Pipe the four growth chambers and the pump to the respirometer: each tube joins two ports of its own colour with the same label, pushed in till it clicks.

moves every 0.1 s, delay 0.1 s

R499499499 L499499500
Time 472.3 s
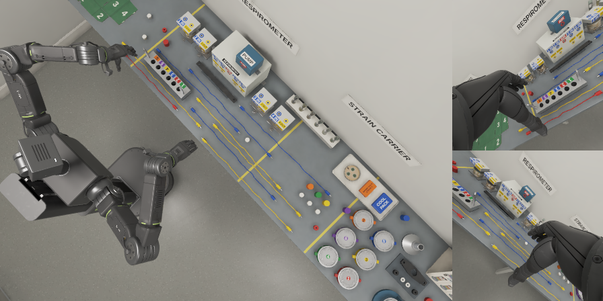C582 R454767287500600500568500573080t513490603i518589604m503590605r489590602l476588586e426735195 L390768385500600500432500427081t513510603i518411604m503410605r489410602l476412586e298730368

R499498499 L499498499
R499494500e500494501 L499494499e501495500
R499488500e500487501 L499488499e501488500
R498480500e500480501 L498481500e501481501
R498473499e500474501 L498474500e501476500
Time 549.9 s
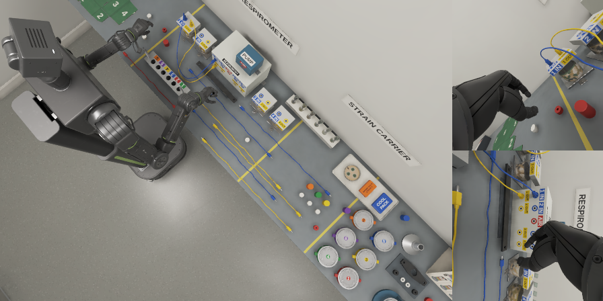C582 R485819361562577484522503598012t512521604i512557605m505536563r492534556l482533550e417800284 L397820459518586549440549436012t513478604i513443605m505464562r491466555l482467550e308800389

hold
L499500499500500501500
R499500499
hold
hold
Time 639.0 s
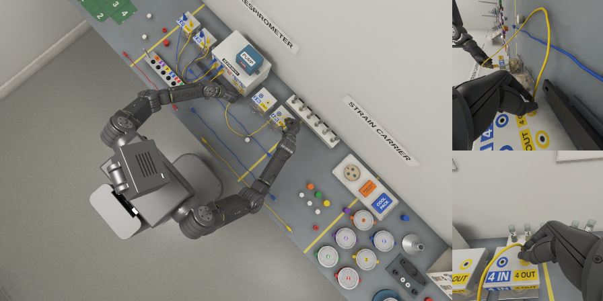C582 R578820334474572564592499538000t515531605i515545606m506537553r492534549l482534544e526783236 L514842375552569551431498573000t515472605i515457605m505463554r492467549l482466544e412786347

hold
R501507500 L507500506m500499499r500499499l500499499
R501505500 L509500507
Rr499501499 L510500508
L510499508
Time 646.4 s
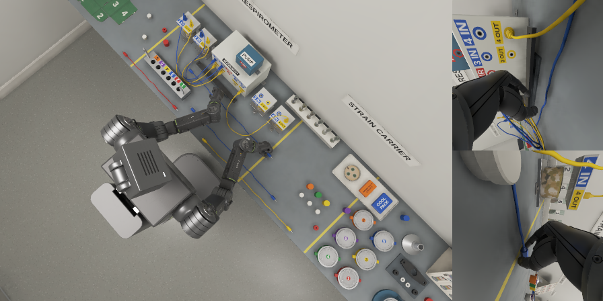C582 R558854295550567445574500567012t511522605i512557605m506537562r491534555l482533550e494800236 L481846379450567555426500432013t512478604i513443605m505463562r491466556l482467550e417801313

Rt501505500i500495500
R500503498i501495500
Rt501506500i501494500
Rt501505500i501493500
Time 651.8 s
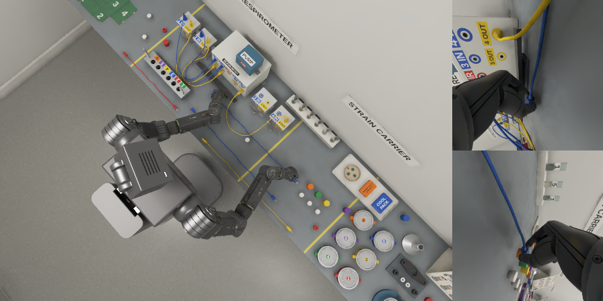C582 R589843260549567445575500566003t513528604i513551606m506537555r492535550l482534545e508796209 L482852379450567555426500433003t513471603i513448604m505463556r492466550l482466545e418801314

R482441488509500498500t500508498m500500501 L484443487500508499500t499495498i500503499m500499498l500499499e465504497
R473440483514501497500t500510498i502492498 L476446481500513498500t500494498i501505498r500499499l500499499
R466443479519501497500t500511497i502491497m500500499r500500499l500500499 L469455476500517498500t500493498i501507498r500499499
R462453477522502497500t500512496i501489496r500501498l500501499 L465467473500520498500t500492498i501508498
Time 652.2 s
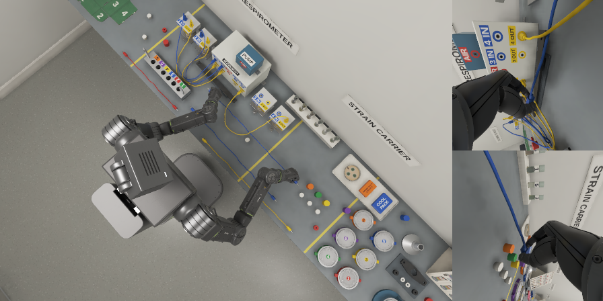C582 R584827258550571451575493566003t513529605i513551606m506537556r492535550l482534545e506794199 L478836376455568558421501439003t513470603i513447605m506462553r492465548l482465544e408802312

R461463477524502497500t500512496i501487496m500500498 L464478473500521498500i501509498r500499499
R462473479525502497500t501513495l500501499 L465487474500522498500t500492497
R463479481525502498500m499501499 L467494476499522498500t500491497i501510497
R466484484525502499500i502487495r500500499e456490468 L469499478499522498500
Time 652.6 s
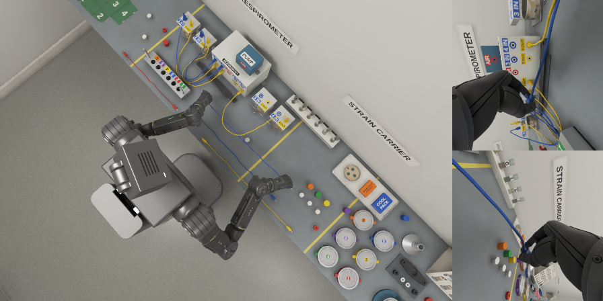C582 R573815251552580469575475561002t512529605i513551606m506537554r492536548l481535544e496792185 L468828368471569566410503457003t513470603i513448605m506462553r492464547l482465543e388801311

R469487487524502499500i502486495m500500499e457490474 L471501481499521499500
R476490491520502500500 L477501485499517499500
R483493494516501500500 L483501490499513500500
R490496497t501511497i502489497 L491501494499508500500
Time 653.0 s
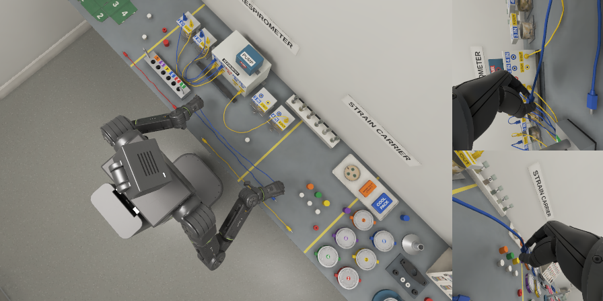C582 R563810248552585489576460551002t512529604i513551606m506538553r492536547l481535543e483789176 L460827362487570571402504478003t513470603i513448605m506462553r492464547l482465543e369794314

Rt500507498i501493498
Ri501494498m500500502r500500501l501499501 L499500499
Rr500499502
Rm500500502
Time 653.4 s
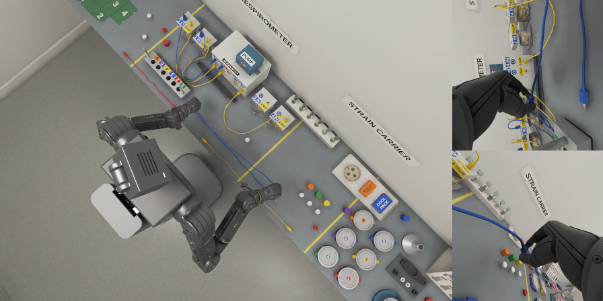C582 R561810247552585496576456547003t512529605i513551606m506538553r492536547l482535543e479788175 L458828361492570571401504485003t513470603i513448605m506462553r492464547l482465543e365791316

Rt501507498l500500501
hold
hold
R500500500
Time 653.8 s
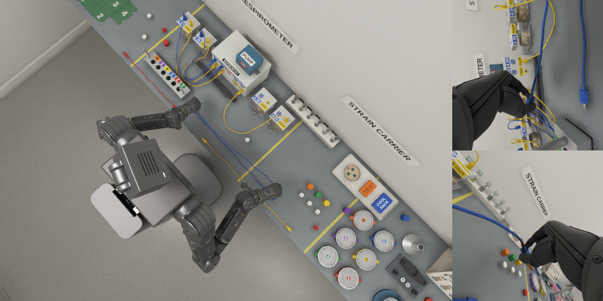C582 R561810247552585496576456547003t512529605i513552606m506538555r492535549l482534545e479788175 L458828361492570571401504485003t513470603i513448605m506462553r492464547l482465543e365791316

R500500501 L499500501
hold
Rm500499501r500500501
hold
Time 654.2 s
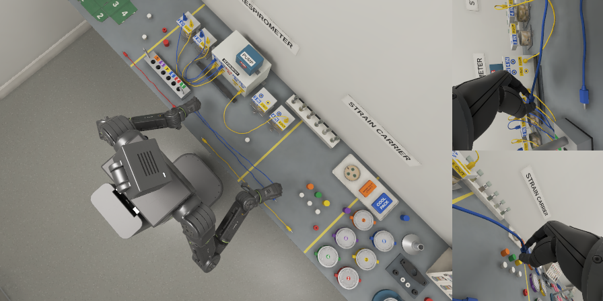C582 R561810247552585496576456547003t512529605i513552606m506538555r492535549l482535545e479788175 L458828361492570571401504485003t513470603i513448605m506462553r492464547l482465543e365791316

hold
hold
R502491503503499502500 L502490501500501500500
R505482507506498504500 L505480503499503501500
R510472516511496507500 L511472506498506502500
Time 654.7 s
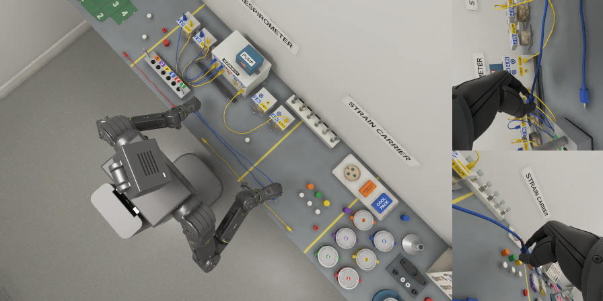C582 R561809248552586497576456547002t512529605i513552606m506536556r492535550l482535545e479788175 L458827361492570571401504485003t513470603i513448605m506462553r492464547l482465543e365790316

R515467525515495510500 L517470510498509504500
R518465533519494513500 L521471512497511504500
R520464539521494514500 L524473514497512504500
R520465545522494515500t501509497i501492498 L527474516497513504500
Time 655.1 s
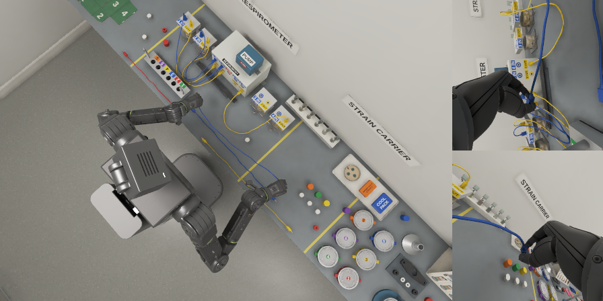C582 R565801255543589511578457545002t512529605i513552606m506536556r492535550l482535545e490787176 L462819364496571570400501493003t513470603i513448605m506462553r492464547l482465543e367789325

R520466551522495515500t501510497i501491498m500501499r500500499e550502532 L528475517497514504500
R520468557521497515500t501511496i502490497r500501498l500500499 L530475519496515504500
R519470562520499514500t501512496i502488496m500501498 L530474520496516503500
R516473567518502513500t501513496i502487496l500500499 L531474520496516502500
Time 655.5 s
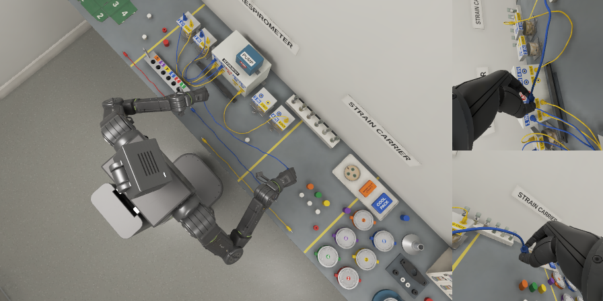C582 R571790270528590533583460539002t512529604i513552606m506537555r492535549l482535545e505788185 L471811369502574568400496507003t513470603i513448605m506462553r492464547l482465543e374785338

R513476570517504512500r499500499 L531474519497516500500
R510479573515506511500m500500499l500501499 L530476519497516499500
R508482574514508510500 L529478517497516499500
R506486575512510509500 L529481516497516498500
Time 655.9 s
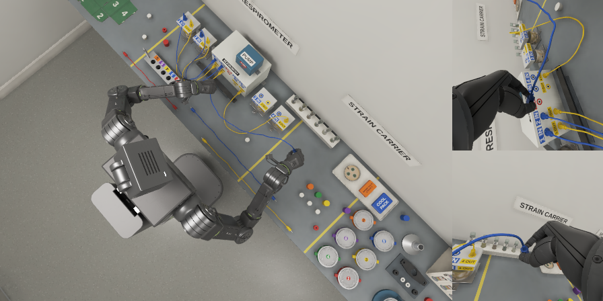C582 R576783292516586549589466529002t512530604i513551606m506538553r491536548l481535543e515792206 L482804375512576563403495525003t513470603i513448605m506462553r492464547l482465543e381780349

R503491576511512509500 L529486513497517498500
R500497577511514510500e499492577 L530493510498518497500
R496503576511517511500e502486566 L529501505498519496500
R492510569511519512500e503484554 L526512499499519495500
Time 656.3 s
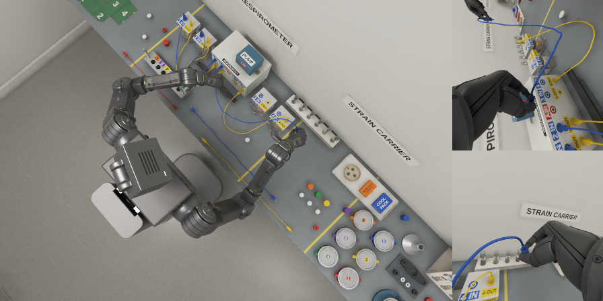C582 R578780315514581557595473515002t512530604i513551606m506538553r491536547l481535543e516792231 L491800379524578558409497542003t512470603i513448605m506462553r492464547l482465543e388775356

R489518559511520512500e501485544 L523524493499518494500
R486528548512521511500e496490534 L521536487500518494500
R484538537512521511500e488496528 L519545483501518494500
R483550527512520511500e479503523 L518552481501517494500
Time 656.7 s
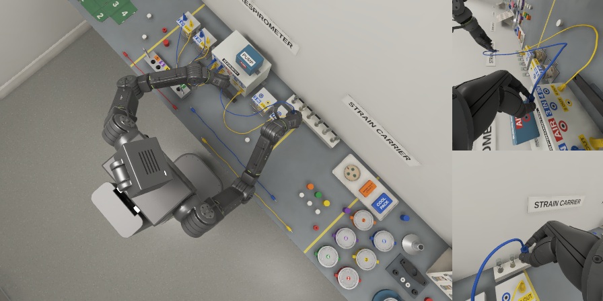C582 R575784336515576564599486492002t512530604i513551606m506538553r491536547l481535543e517787246 L500805379539577550419502559003t512470603i513448605m506462553r492464547l482465543e393775357

R483559520511518511500e478506516 L519554483501515495500
R484566513509515509500e488504507 L520547490501512496500
R487567507506511506500t502512496i502488496r500501499e495502501 L520536496501509497500
R493557502504507504500t502513495i502487495e498501499 L518522502
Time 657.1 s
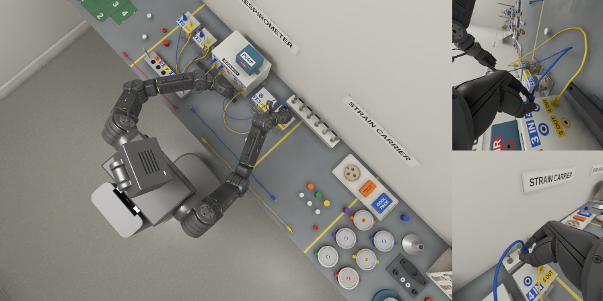C582 R570801344520570569596500472002t512530604i513551606m506538553r491536547l481535543e511788251 L506822374551574543431506572003t512470603i513448605m506462553r492464547l482465543e398780354

R496542499e498501500 L514512504
R498525498i502487496 L508504503501501499500
Rt501510497i502488496
R499504498t500507498i501491497 L501499500
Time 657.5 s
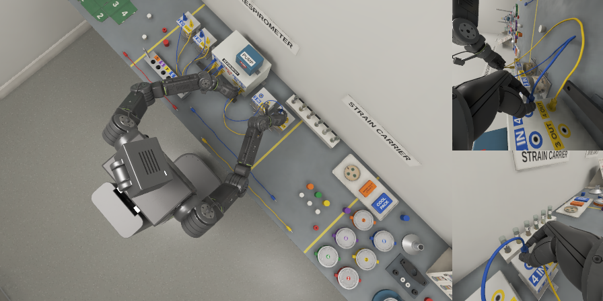C582 R569816345522568570594504466002t513530604i513551606m506538553r491537547l481536543e510789251 L511828375554573541434507575003t512470603i513448605m506462553r492464547l482465543e405782352

Rt500505499i501493498m500500501r500499501l501499501
Ri501493498m500500502r500499502
Rr500499502l501499502
Rt501507498m499500502
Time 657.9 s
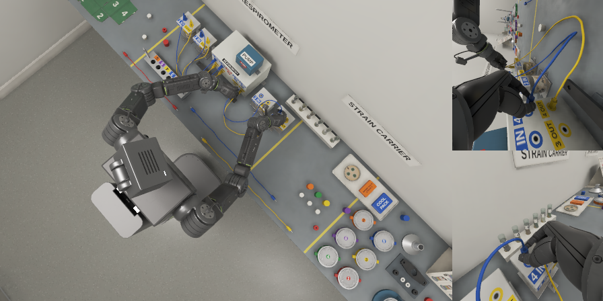C582 R569818345522568570594504466003t512528605i513551606m506537554r491536548l482535544e510789251 L512828375555573541434507575003t512470603i513448605m506462553r492464547l482465543e405782352

hold
R500498498 L500499498
L500498497
hold
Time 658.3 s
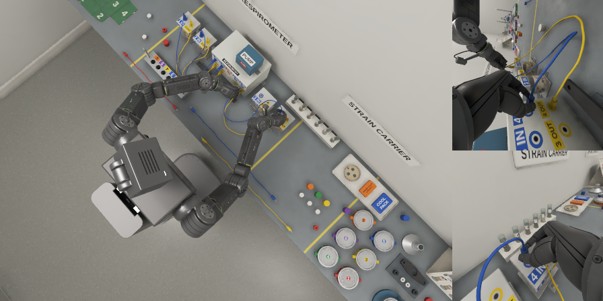C582 R569818345522568570594504466003t513528605i513551606m505537555r491535549l482534545e510789251 L512828375555573541434507575003t512470603i513448605m506462553r492464547l482465543e405782352

hold
R500499498
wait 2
R500503498497500500500 L502499501500499501500
R500507498495500501500 L505499503499499501500
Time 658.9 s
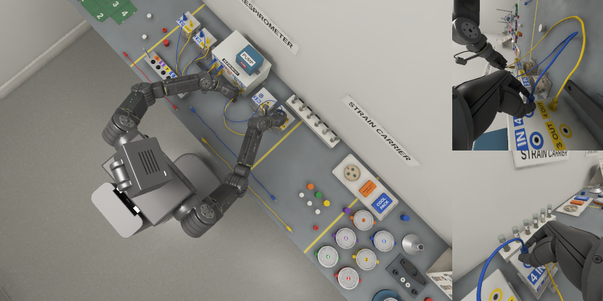C582 R569817345522568570594504466003t513528605i513551606m505537555r491535549l482534545e510789251 L512827375555573541434507575003t512470603i513448605m506462553r492464547l482465543e405782352

R500509498495500501500 L506499504499499501500
R500509498 L506499505
R500508498 L505499504
R500506499 L504499503
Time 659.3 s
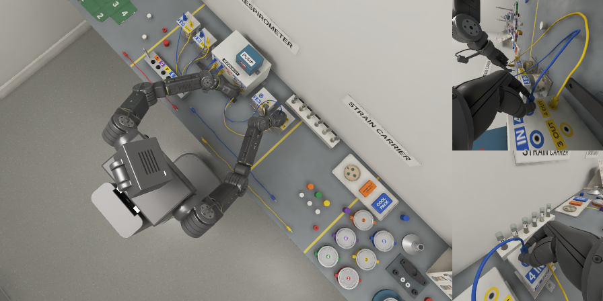C582 R569820344522572566594503466003t513528605i513551606m505537555r491535549l482534545e510789252 L514827376554574541434507575003t512470603i513448605m506462553r492464547l482465543e408781352

L503499501
R500502499
hold
hold
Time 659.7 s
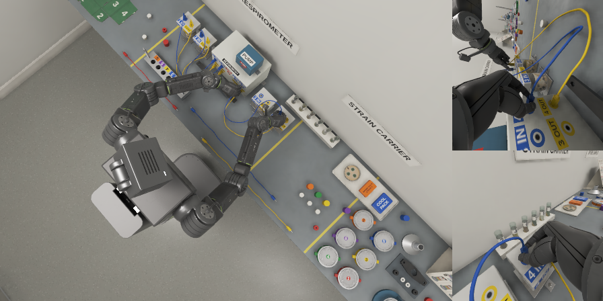C582 R569822344522572566594503466003t513528605i513551606m505537555r491535549l482534545e510788252 L515827377554574541434507575003t513470603i513448605m506462553r492464547l482465543e409781352

R500502499500500499500t500509498i501491498m500500501r500500501 L502499501t500488496i502513496
R499505498t501513496i502487496 L504499503t501479491i504521491
R499507498t501519493i503481493m500500499r500500499l500500499 L505499505t502475488i505525488
R499509498500501499500t502523491i504478490 L506499505501500500500i505525488
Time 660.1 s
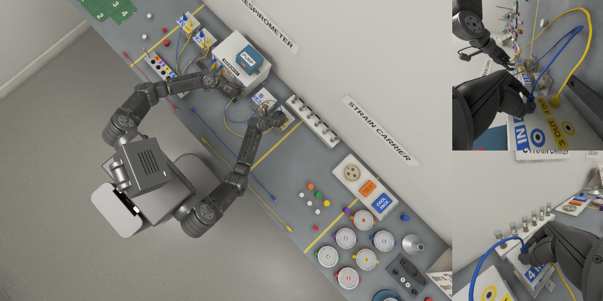C582 R569822344522572566594502466002t513529605i513551606m505537556r491535550l482534545e510789252 L515827377554574541434507575002t513469603i513448605m506462553r492464547l482465543e410781352

R500510498500504500500t502525489i505475488m500500498r500501498 L507499505504500502500
R500510499500509500500t502527487i505473486l500501499 L508499505507500505500i505526488
R499510500500514501500t502530485i505471484m500501499r500501499 L508499504510500509500
R498508500500517501500r500500499e494491522 L507498504513500511500
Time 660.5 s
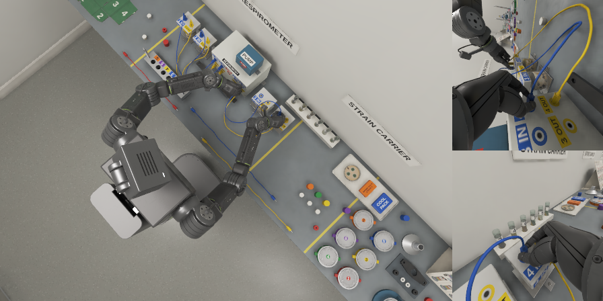C582 R569823344525571566593501463001t514529605i514550606m505537554r491536548l482535544e509788253 L516827378552574543434503575001t514469603i513448605m506462553r492464547l482465543e412780353

R498507500499514501500e497491518 L506498504511499509500
R500506501m500500499 L505499504507499506500
R501503500 L502500502t498476488
R501500500499502500500t501529486i504471485e504497502 L500500500t497482492i503520491
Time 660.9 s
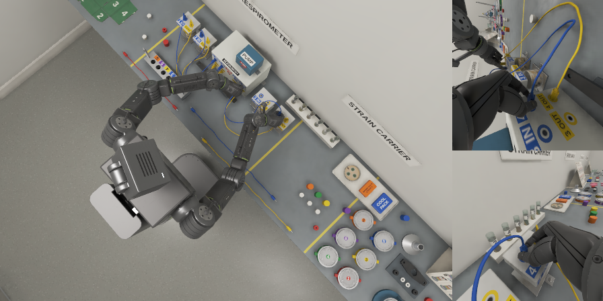C582 R568824344534571561586502450001t515530604i514550606m505538553r491536547l481535543e507786259 L517827378545573551434489574001t516469603i513449605m506462553r492464547l482465543e414778354

R501498500t500521491i503479490m500500502r500500501l500499501 L498501499t499494498i501507498
R501497500t498505497i500494497m500499505r500497503l500499503 L498501497t500501500i498500500
Rt498494500i499505500m500498507r500498507l501497504 L498500496t500501500i495499500
Rt498492500i499507500m500499507l501499505 Lt501501500i499499500
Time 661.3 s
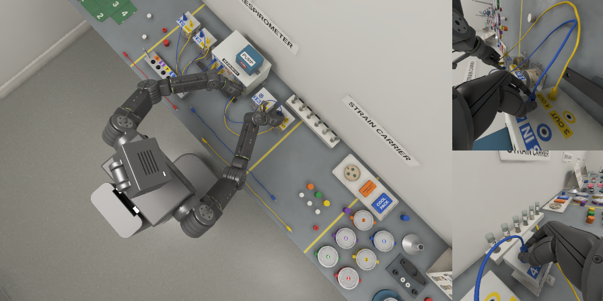C582 R569824344535572560586501448002t514529604i513550605m505537555r492535549l481534544e508786259 L516827379544573552434487574003t515470603i515447605m506462553r492464547l482465543e413778354

Rt498493500i499507500m500500506r500500504 Lt501501500i500498500
Rt499496500i499503500m500501505 Lt501501500
Rt500499500i500501500r500500501l500500501 Li499498499
Rr500500501 Li499500500
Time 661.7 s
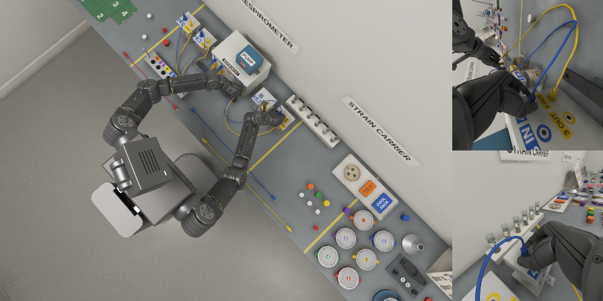C582 R569823344535572560585501448012t512521604i512557605m505536563r492534555l482533549e508786259 L516827378544573552434487574006t516472603i514445605m506462553r492464547l482465543e413779354

Li500501500
Ri500499500
R500498499 L499499498
R500492498499499500500m500500499 L497500495501500498500
R500486497498499500500 L494501492502500496500
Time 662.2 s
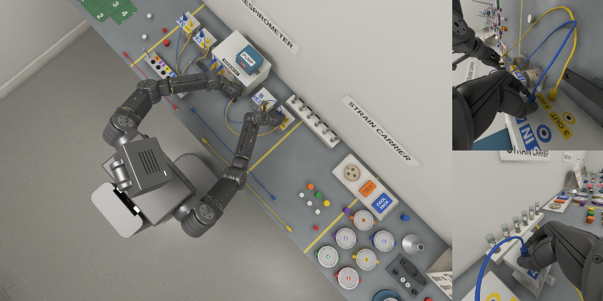C582 R569823344535572560585501448012t512521604i513557605m505537564r492534555l482533550e508786258 L516827378544573552434487574006t516472603i514446605m506462553r492464547l482465543e412779354

R500486497 L491501489503499494500
R500491497 L491501488503499493500
L493500489
Lt499502500m500500501r500500501l500500501
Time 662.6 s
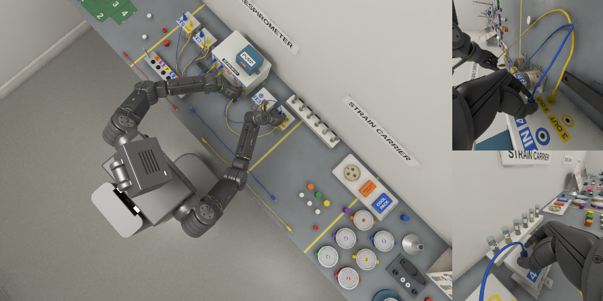C582 R569820344535573559586500449012t512521604i513556605m505537563r492534555l482533550e509786258 L514828376547570554433489573006t516473604i514446605m506462553r492464547l482465543e408780353

Rm500500499 L498500497501500499500t498504500i499499500m500501504r500501504l500501503
Rt500503500i500497500 Lt496501501i499501500m500501509r500502508l501502507
Rt500505500i500495500 Lt497498501i499503500
Ri500495500 Li500504500
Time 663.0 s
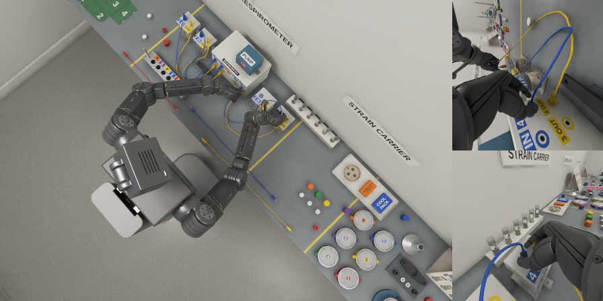C582 R569820344535573559586500449011t512522604i513556605m505537562r492534555l482533550e509786258 L513828375549568555432490573009t514475604i513445605m506463557r492466552l482466547e406781352

Rt500504500i500495500 L500499498t500496500i501504500
Rt500504500i501495500 Lt500495500i501504500
Rt500504500i501495500 Lt500495500i500504500
Rt500504500i501494500 Lt500496500i500504500
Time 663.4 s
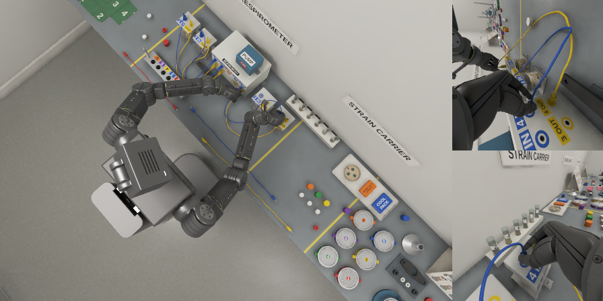C582 R569820344535573559586500449002t513528604i513549606m505536562r492534555l482533550e509786258 L513828375549568555432490573002t513471605i514450605m506463562r492466555l482467550e406781352

Rt500504500i500495500 Lt500501500i500504500
Rt500503499i500496498 Lt500498499i500501499
Rt501509497i502490496m500500498r500500498l501500499 Lt500493498i501505498m500500499r500500499l500500499
Rt501511497i502489496m500500497l501500498 L500499499t501488496i502508497m500500497r500500497l500500498
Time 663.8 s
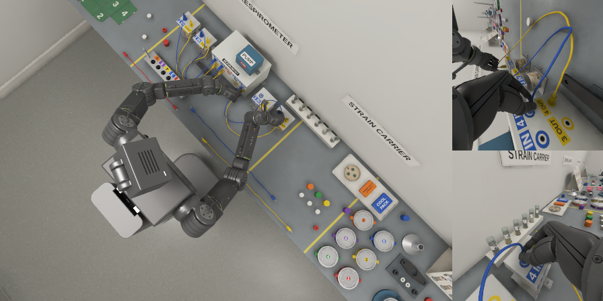C582 R569820344535573559586500449000t513529605i513546606m505536562r492534555l482533550e509786258 L513828374549568555432490573000t513470605i513453606m506463562r492466555l482467550e406781352

R499501499r500500497 L501498500t501490497
R499504499t500510498i500494498m500500497l500500498 L503497501i501508497m500500497l501500498
R499508499r500500498l500500498 L506497503m500500497r500500498l501500498
R499511499t500511497i501494498m500500498r500501498 L508497506r500500498
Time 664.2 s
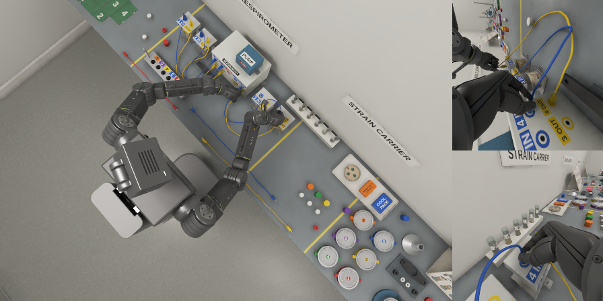C582 R569820343535573559586500449000t513528605i514543605m505537559r492534553l482533548e509786258 L513828375549568555432490573000t513468604i514453605m506463559r492466553l482467548e407781352

R500511499t500512497i501492498l500501499 L508498506m500500497r500500498l500500498
Ri501491497m500501498r500501498l500501499
Rt499514496l500501498 Lm500500498r500500498l500500498
Ri502489496m500500498r500501498 L506500505m500500498r500500498
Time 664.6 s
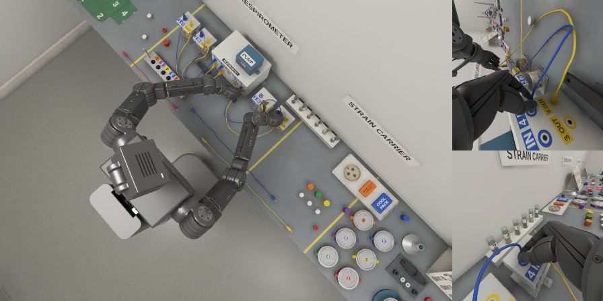C582 R568820343536572560586500449000t515529606i514543606m505537556r492535550l482534546e509786258 L514827375549568555433490573000t516468604i514453605m506463556r492466551l482467546e409781353

Rm500500498r500501498l500501498
hold
Rm500501498r500501498 Lm500499499r500499499l500499499
R501507501 L507500507
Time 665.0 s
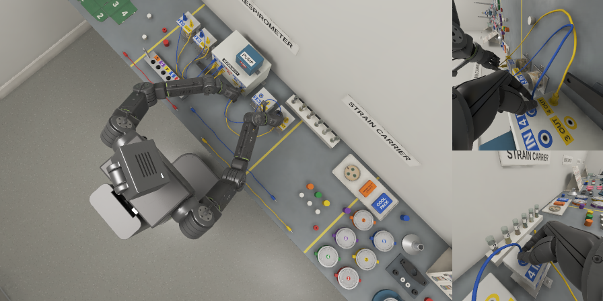C582 R568820343536572560586500449000t515529606i514543606m505537554r492536548l482535543e509786258 L514827375549568555433490573000t516468604i514453605m506463554r492467549l482467544e409781353

R502505501 L509500509
L509500510
R502505502 L508500511r499499499l500499499
hold
